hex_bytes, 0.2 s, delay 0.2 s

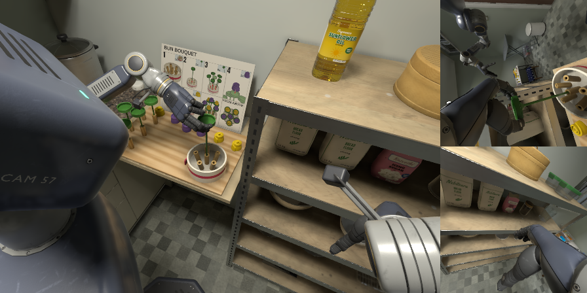R 274 414 180, -3 99 17, 86 -7 51, 96, tips 15 -12 123, 21 106 124, 4 106 125, -13 107 122, -28 104 102. L -32 448 538, 78 59 21, -27 1 96, 51, tips 15 -14 124, 24 -79 125, 7 -80 125, -10 -43 56, -22 -42 51. Base. Camera 699, 2 72 69, 100 -3 0

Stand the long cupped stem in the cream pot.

8008008008008008000008008008008008008008008008008008008008008008008607FC841800800800A07800800800800800800800800800800800800800800800800800800
